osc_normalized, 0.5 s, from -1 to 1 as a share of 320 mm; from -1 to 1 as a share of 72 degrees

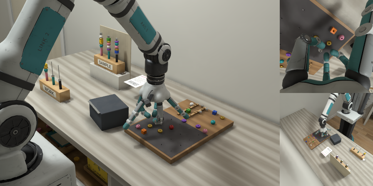R 569 26 56, 0 0 -100, 42 91 0, 22, tips 0 -19 133, 113 -37 129, 11 15 133, -11 15 133, -113 -37 129. Base. Camera -110 -565 622, 64 62 -46, 71 -70 3

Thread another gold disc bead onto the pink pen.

[-0.012, 0.015, -0.091, 0.000, 0.000, 0.000, 0.72, 0.000, 0.000, 0.000, 0.000, 0.000, 0.000, 0.000, 0.000, 0.000, 0.000, 0.000, 0.000, 0.000, 0.000, 0.000, 0.000, 0.000, 0.000]
